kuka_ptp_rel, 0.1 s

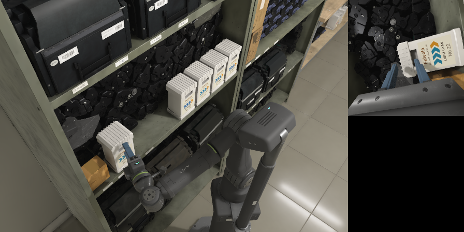R joints -123 16 84 -89 98 11, -39 492 164, 91 42 0, 0 0 -100, 46. Camera -720 351 1141, 65 -4 -76, -5 -100 0

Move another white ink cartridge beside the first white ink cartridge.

PTP_REL {A1 -0.01, A2 -0.21, A3 0.25, A4 0.01, A5 0.01, A6 0.05}
